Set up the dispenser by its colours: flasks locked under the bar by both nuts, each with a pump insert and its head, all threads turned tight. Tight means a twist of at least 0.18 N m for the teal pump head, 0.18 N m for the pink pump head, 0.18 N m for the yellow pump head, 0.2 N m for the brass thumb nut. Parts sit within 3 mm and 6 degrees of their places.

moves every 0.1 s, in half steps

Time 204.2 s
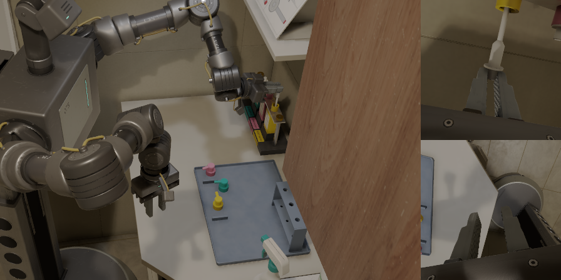C542 R489768474500600500421500439028e466679419 L585774620591521536463499593011e514706630

L498566499e507576523
L499564502e502570524
L499556502e497554520
L497540501e497534512
L498518499e500512504
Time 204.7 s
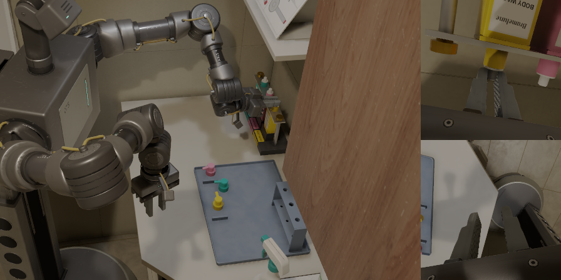C542 R489767474500600500421500439028e466679419 L585787620591520537463499593011e515722635

L498504499
hold
hold
L500502500499500502516
hold
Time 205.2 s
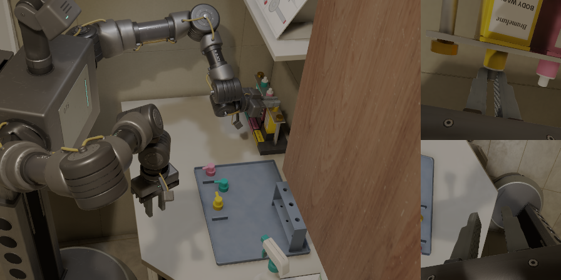C542 R489767474500600500421500439028e466679419 L585787620591520536463499593013e515723635

hold
L500500500
hold
hold
L498486499497500501500e494498517
L496460495493498500500e485504536
